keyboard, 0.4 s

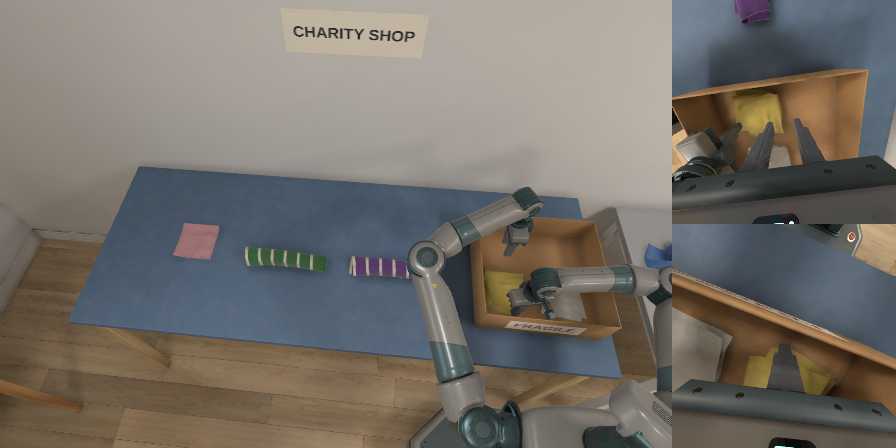R 601 1404 509, 0 100 0, -99 0 -11, 0. L 558 1243 680, 12 99 -2, 11 1 99, 37. Base. Camera 2245, -1 85 53, 100 2 0

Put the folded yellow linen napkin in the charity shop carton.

R> d9 f2
